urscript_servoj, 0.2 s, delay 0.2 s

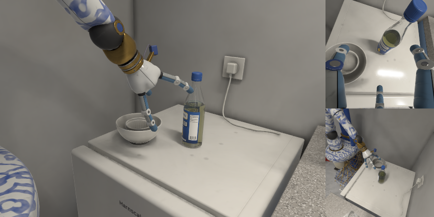R joints -73 16 8 119 -28 5 127, 155 539 1011, 12 64 -76, 95 -29 -11, 142, tips 0 -83 146, 71 41 147, -71 41 147. Torso joints 531. Camera 554 37 1226, -59 73 -34, 78 63 3
servoj([-1.2815, 0.2855, 0.1321, 2.0753, -0.4927, 0.0804, 2.2114])
rq_move(0)
set_thumb([0.000, -0.083, 0.146])
set_index([0.071, 0.041, 0.147])
set_middle([-0.071, 0.041, 0.147])
set_torso([0.531])

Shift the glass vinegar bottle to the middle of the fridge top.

servoj([-1.6766, 0.3196, -0.4059, 2.1774, -0.4618, -0.3143, 2.0719])
